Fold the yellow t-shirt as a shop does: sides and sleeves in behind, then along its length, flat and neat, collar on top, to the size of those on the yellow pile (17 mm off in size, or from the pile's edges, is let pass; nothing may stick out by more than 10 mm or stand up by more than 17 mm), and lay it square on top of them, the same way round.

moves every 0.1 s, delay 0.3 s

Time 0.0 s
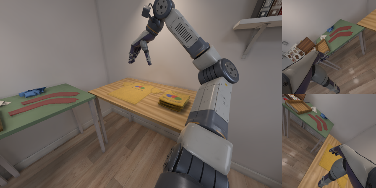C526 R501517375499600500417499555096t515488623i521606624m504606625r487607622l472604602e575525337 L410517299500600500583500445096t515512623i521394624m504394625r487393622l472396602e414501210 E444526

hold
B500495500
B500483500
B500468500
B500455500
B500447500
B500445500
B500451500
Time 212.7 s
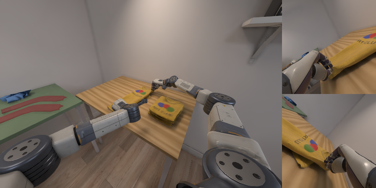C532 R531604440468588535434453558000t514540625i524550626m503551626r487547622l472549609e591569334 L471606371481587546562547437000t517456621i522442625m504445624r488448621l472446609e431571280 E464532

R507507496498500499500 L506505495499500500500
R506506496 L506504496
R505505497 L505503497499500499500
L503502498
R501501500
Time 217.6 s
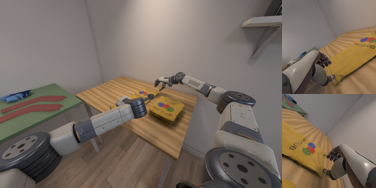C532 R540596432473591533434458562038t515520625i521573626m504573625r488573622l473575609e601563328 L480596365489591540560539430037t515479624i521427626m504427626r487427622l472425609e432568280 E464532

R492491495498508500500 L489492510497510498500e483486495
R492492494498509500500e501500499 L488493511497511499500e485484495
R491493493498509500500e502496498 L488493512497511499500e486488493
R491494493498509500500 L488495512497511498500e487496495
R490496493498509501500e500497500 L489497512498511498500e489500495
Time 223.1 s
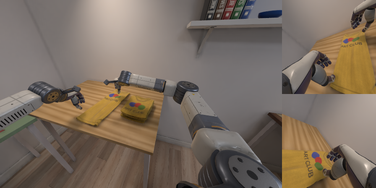C532 R456588408481594528459466585038t515520625i521573626m504573625r488573622l473575609e555560348 L409591364509598520523517404037t515479624i521427626m504427626r487427622l472425609e387555251 E464532

R467500488500495500500e476498500 L475500480499495500500e488496480 B500500475
R467500487500495500500e474496499 L475499479500495500500 B500500475
R467499486500495500500 L476501478500495500500 B500500475
R468500486500495500500 L477501478500495500500 B500500475
R467500485500495501500 L477500478500495500500 B500500475
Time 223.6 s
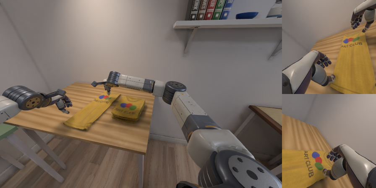C532 R438588402479594526452466581038t515520625i521573626m504573625r488573622l473575609e541560348 L395591354507598521532517407037t515479624i521427626m504427626r487427622l472425609e380554241 E464532

R469501485500495501500 L477500478500495500500 B500500475
R468500484500494500500 L477500477499495500500 B500500475
R469500484500495500500e476497494 L479500477499495500500e493496479 B500500475
R470500483500495500500 L480500477500495500500 B500500476
R471500483501495500500 L480499477500495500500 B500500476
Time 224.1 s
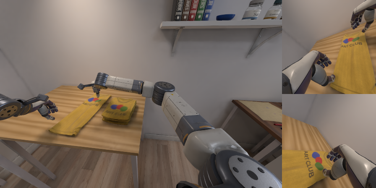C532 R421588394476594524445466576038t515520625i521573626m504573625r488573622l473575609e528560347 L383591343505597522541518410037t515479624i521427626m504427626r487427622l472425609e374555228 E464532

R471500483500495500500 L480500477500495500500 B500500476
R472500483500495500500 L481500477500495500500 B500500477
R473500483500495500500 L482501477500496499500 B500500478
R474500482500496500500 L483500477500496500500 B500500478
R475500482500496500500e480497490 L483500477500496500500 B500500478
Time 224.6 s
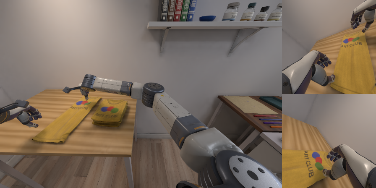C532 R405588385474594522437466570038t515520625i521573626m504573625r488573622l473575609e515560343 L372591330503598522549518414037t515479624i521427626m504427626r487427622l472425609e370555216 E464532

R476500482500496500500e481496490 L484500478500495500500 B500500478
R476500482500496500500 L485500478500495500500 B500500479
R477500482500496500500 L486500478500496500500 B500500480
R478500483500496500500 L487500479500496500500 B500500481
R480500484500496501500 L488500480500496500500 B500500481
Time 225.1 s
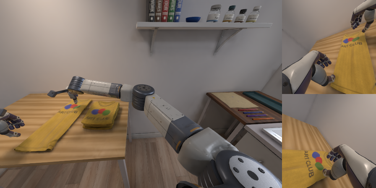C532 R391589376472594520432466565038t515520625i521573626m504573625r488573622l473575609e504560338 L363591318502598522556517419037t515479624i521427626m504427626r487427622l472425609e369556205 E464532

R481500484500496501500 L489500481500497500500 B500500482
R482500484500496500500 L489500481499497500500 B500500483
R483500484500497500500 L490500482499497500500e501498485 B500500484
R484500485500497500500 L490500483500497500500e502496484 B500500485
R485500486500497500500e487499489 L491500484500497500500 B500500485
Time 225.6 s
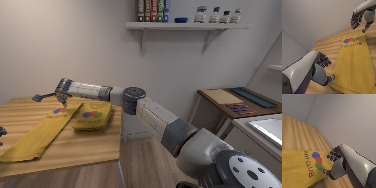C532 R380589367470594517427466560038t515520625i521573626m504573625r488573622l473575609e494560331 L356591307500597522561518423037t515479624i521427626m504427626r487427622l472425609e368557194 E464532

R486500487500497500500e488498489 L492500485500497500500 B500500486
R488499488501497500500e489497491 L493500486500497500500 B500500488
R489502488e490500491 L494501486 B500500489
R489500489500498500500e490499491 L494500488500498500500e502504489 B500500489
R490500491500498500500 L494500489500498500500e502504490 B500500490
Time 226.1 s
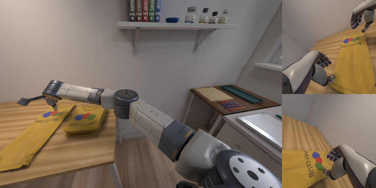C532 R371589359469594515424466555038t515520625i521573626m504573625r488573622l473575609e487559325 L351591299498598522566518427037t515479624i521427626m504427626r487427622l472425609e369555186 E464532

R492500492500498500500 L496501490500498500500e501504492 B500500491
R493500492 L496499491500498500500 B500500493
R494499493500499500500 L496500492 B500500494
R495502494500499500500 L497501494500499500500 B500500495
R495500496 L498500496 B500500495
